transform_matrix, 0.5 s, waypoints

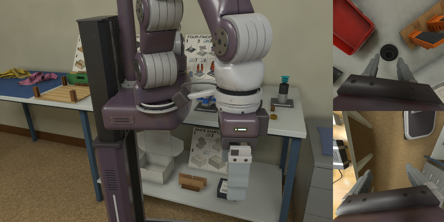R 237 -499 281, 0 0 -100, 0 100 0, 94. L 5 665 61, 0 0 -100, -33 94 0, 49. Base. Camera 181 -876 557, -13 91 -39, 99 12 -5
right matrix: -1.000 0.000 -0.001 0.237 0.000 1.000 0.001 -0.499 0.001 0.001 -1.000 0.281; gripper: 0.094
left matrix: -0.942 -0.335 0.002 0.005 -0.335 0.942 -0.003 0.665 -0.001 -0.004 -1.000 0.061; gripper: 0.049
base: 0.000 0.000 0.000

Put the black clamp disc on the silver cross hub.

right matrix: -1.000 0.000 -0.001 0.236 0.000 1.000 0.002 -0.499 0.001 0.002 -1.000 0.281
left matrix: -0.947 -0.322 0.000 0.004 -0.322 0.947 0.003 0.666 -0.001 0.003 -1.000 0.018; gripper: 0.050
